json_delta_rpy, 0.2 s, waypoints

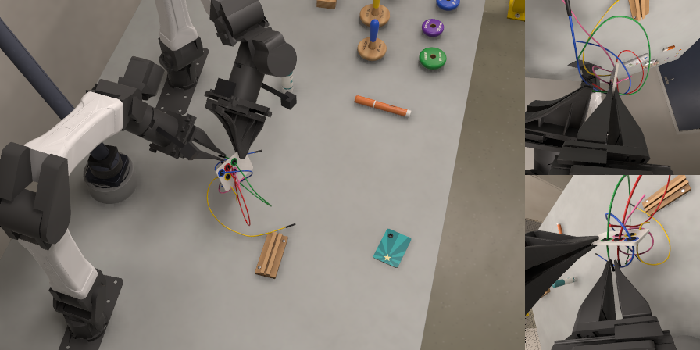R 238 -1 164, 65 23 -73, -24 -85 -47, 7. L 282 6 175, -16 -78 -60, 78 -47 42, 2. Camera 544 -771 1278, -16 55 -82, 97 23 -4

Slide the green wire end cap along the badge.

{"right": {"position": {"x": -0.1, "y": -0.3, "z": -0.7}, "grip": 0.24}, "left": {"rotation": {"roll": 0.0, "pitch": 0.0, "yaw": 0.1}, "grip": 0.00}}
